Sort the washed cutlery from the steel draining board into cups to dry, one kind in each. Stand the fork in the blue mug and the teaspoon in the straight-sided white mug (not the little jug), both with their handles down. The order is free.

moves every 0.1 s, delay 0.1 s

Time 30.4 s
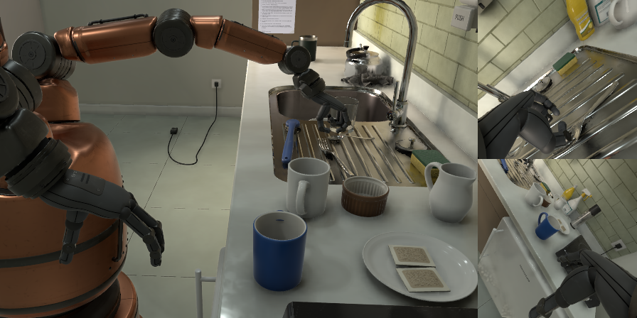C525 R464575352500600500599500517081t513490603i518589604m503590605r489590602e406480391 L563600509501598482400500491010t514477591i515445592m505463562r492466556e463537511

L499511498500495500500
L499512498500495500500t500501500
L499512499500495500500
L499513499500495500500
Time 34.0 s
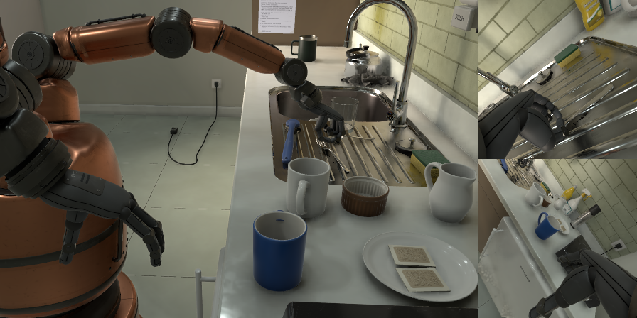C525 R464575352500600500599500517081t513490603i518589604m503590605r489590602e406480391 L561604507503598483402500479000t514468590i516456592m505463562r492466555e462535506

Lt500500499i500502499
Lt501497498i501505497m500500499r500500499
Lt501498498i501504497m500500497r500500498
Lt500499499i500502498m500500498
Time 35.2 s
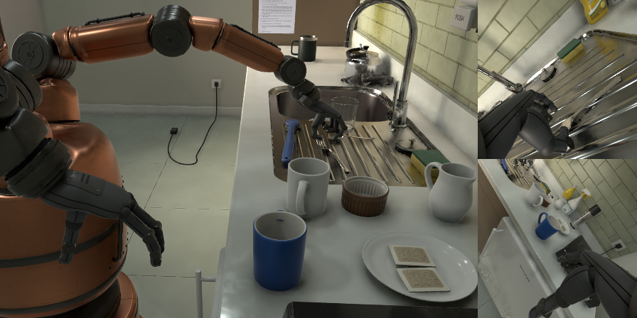C525 R464575352500600500599500517081t513490603i518589604m503590605r489590602e406480391 L561606512502599489402500478019t513482591i514439591m505463562r492466555e462535506

L500506507503499500500
L499506506502499500500
L499507504
L499508503501500500500
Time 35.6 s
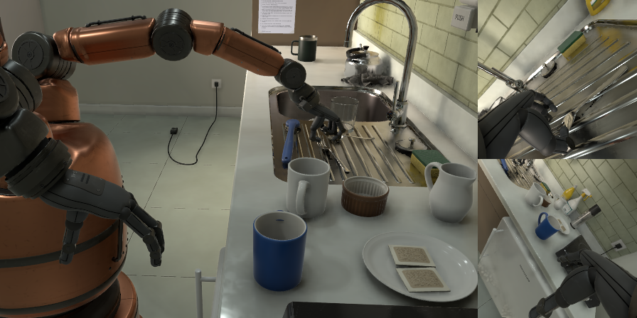C525 R464575352500600500599500517081t513490603i518589604m503590605r489590602e406480391 L561609515502600492403500476019t514483590i514439591m505463562r492466555e463537506

L500508501
L500508500
L500507500
L499506500
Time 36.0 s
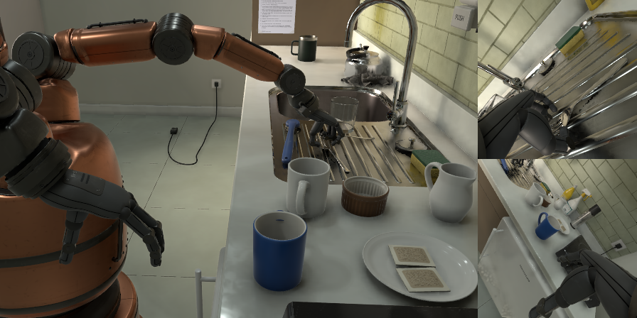C525 R464575352500600500599500517081t513490603i518589604m503590605r489590602e406480391 L561612516502600493403500477019t514483590i514439591m505463562r492466555e463540506

L498505500
L498503499
L498502499
hold
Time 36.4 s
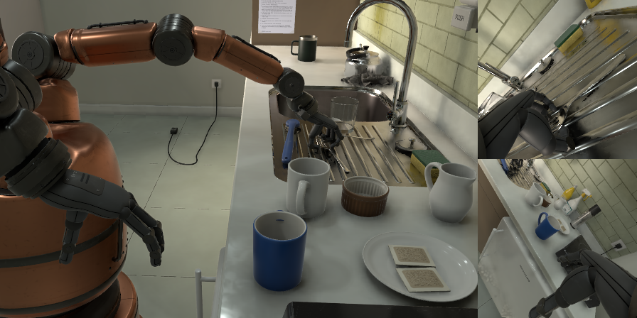C525 R464575352500600500599500517081t513490603i518589604m503590605r489590602e406480391 L560614515502600493403500477019t514483590i514439591m505463562r492466555e463540506

hold
L499502500t500496500i500504501
Lt500495500
Li500504501
Li500504501
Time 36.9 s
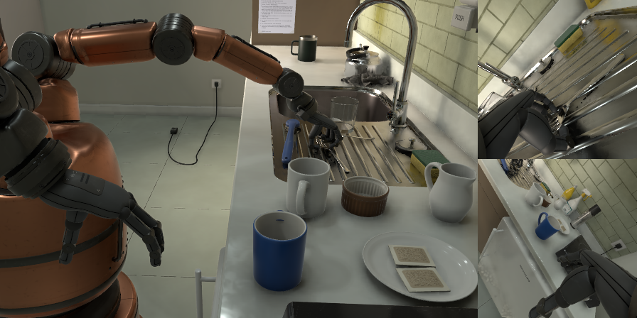C525 R464575352500600500599500517081t513490603i518589604m503590605r489590602e406480391 L560614515502600493403501477015t514480590i514442591m505463562r492466555e463540506

Lt500498500i500504500
Li501504500
Lt500501500i500501500
Lt500499499i500503499m500500499r500500499
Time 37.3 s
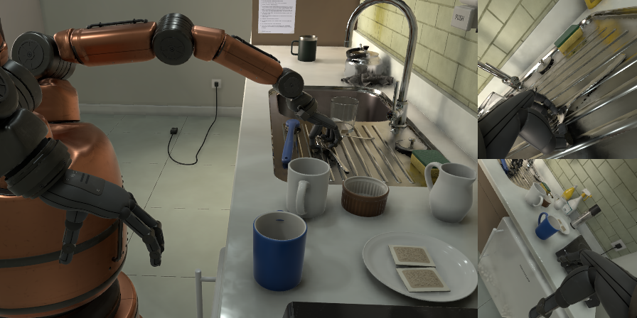C525 R464575352500600500599500517081t513490603i518589604m503590605r489590602e406480391 L560614515502600493403501477011t514478590i514444591m505463562r492466555e463540506

L499501500t500498499m500500497r500500497
Lt501496499i501504499
Lt501496499m500500497
Lt501495499i501505499m500500497r500500498
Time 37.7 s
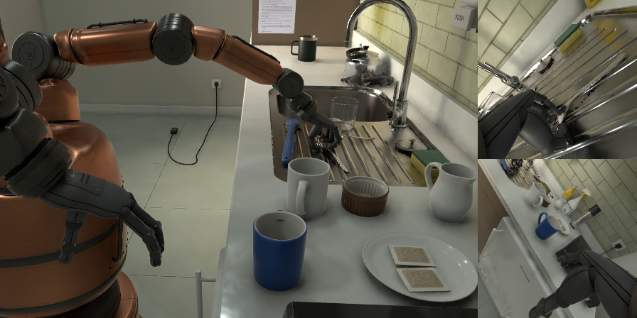C525 R464575352500600500599500517081t513490603i518589604m503590605r489590602e406480391 L560614515502600493403500477011t514478590i515445591m506463560r492466553e463540506

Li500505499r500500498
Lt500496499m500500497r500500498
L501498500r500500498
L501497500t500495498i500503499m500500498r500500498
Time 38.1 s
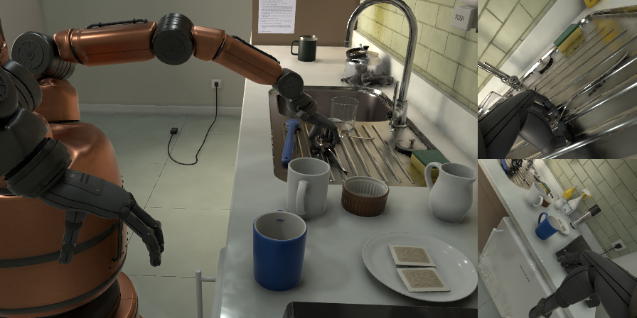C525 R464575352500600500599500517081t513490603i518589604m503590605r489590602e406480391 L559615515502600493403500477006t515475590i515450590m506463557r492466551e463540506

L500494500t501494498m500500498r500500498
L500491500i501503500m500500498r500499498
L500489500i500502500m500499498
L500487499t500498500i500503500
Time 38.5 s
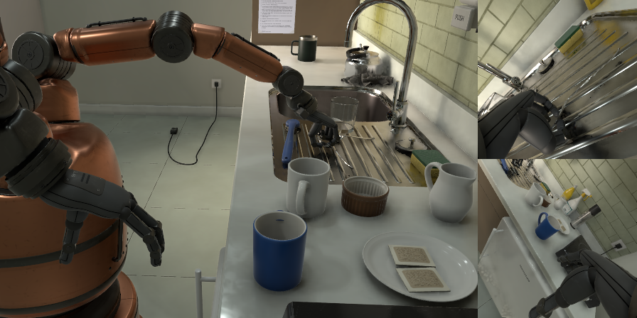C525 R464575352500600500599500517081t513490603i518589604m503590605r489590602e406480391 L560613515502600493403500477001t515471589i516452590m506463554r492466548e463538506

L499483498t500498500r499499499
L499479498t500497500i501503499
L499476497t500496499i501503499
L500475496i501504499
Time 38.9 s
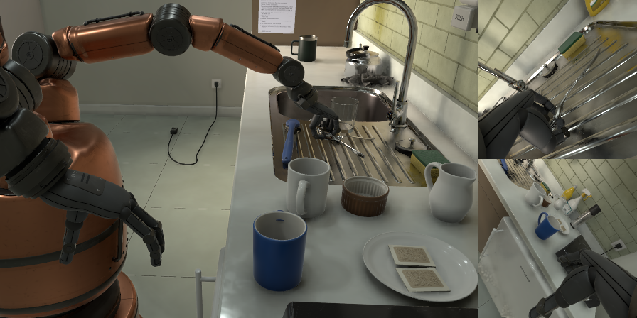C525 R464575352500600500599500517081t513490603i518589604m503590605r489590602e406480391 L559607515502600493403500477000t515470589i516454590m506462553r492465547e462534505

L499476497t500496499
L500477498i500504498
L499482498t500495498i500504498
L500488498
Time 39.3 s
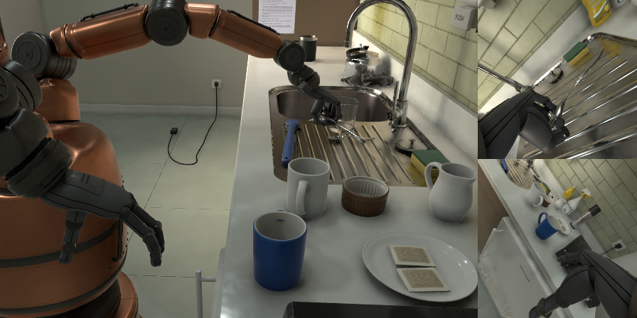C525 R464575352500600500599500517081t513490603i518589604m503590605r489590602e406480391 L559595513502600493403500476000t515469590i516455591m506462553r491464547e460528504

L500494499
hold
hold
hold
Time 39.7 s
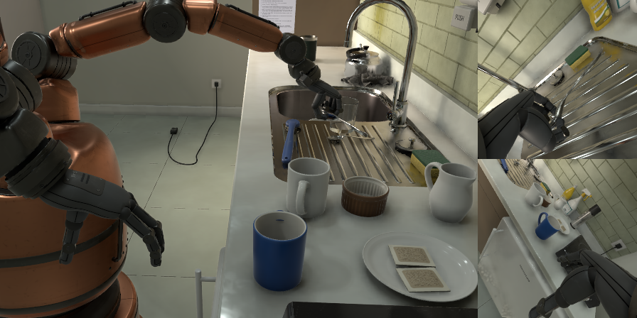C525 R464575352500600500599500517081t513490603i518589604m503590605r489590602e406480391 L559592513502600493403500476000t515469589i516455591m506462553r491464547e460527504

L499495498501502501500
L499489496502504501500
L498480492504508501500
L498473489506511502500
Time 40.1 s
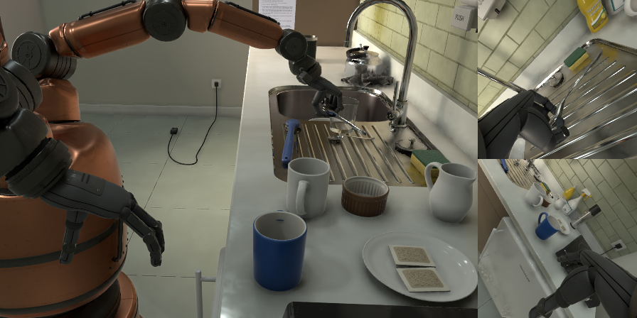C525 R464575352500600500599500517081t513490603i518589604m503590605r489590602e406480391 L559589512500600495402500481000t515469589i516455591m506462553r491464547e460526504

L497466486508514503500
L497463484509515503500
L496462482509516503500
L495464478509516502500
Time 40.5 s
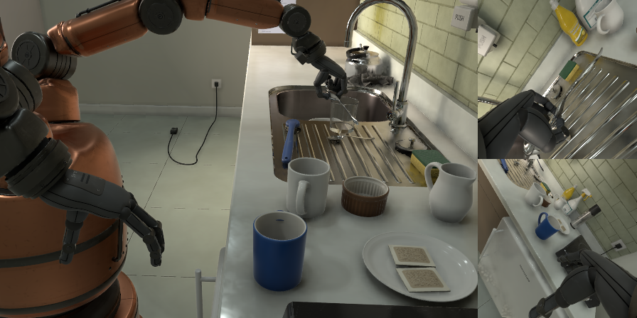C525 R464575352500600500599500517081t513490603i518589604m503590605r489590602e406480391 L558576507497600506400497499000t515469589i516455591m506462553r491464547e458522503

L494466473509516501500
L493468468509516501500
L493471465510516500500
L492473464510516500500
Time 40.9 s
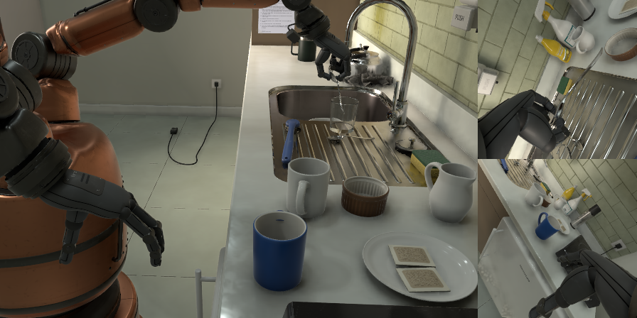C525 R464575352500600500599500517081t513490603i518589604m503590605r489590602e406480391 L555560494499597523404493525000t515469589i516455591m506462553r491464547e457520499

L491476462509516500500
L491481461509515499500
L490487459509515498500
L489491456509516497500
